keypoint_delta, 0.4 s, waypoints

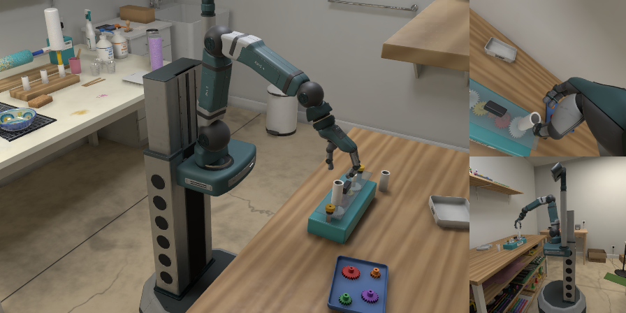R 310 717 1229, 0 100 0, 76 0 -65, 46, tips 15 16 124, 24 77 125, 6 77 125. Base. Camera 925, 0 48 88, 100 0 0

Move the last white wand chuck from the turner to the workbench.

R498538497496500503503500498t500500500i500500500m500500500 B500500500
